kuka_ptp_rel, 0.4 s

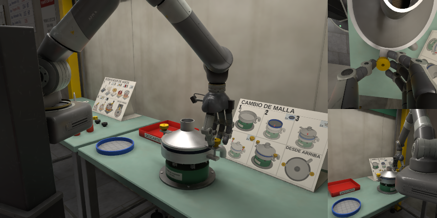R joints 69 37 13 102 -24 49 -47, 344 -473 198, 0 0 -100, 96 -29 0, 33, tips 0 -27 175, 30 21 176, 0 29 178, -30 20 176. Torso joints 865. Base. Camera -535 -652 542, 89 38 -25, 39 -92 -2

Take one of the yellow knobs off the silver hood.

PTP_REL {A1 7.49, A2 1.42, A3 9.79, A4 0.16, A5 -9.22, A6 1.52, A7 -42.18}
GRIP(17.6)
SET_middle({middle_x 0.0, middle_y -1.0, middle_z -0.9})
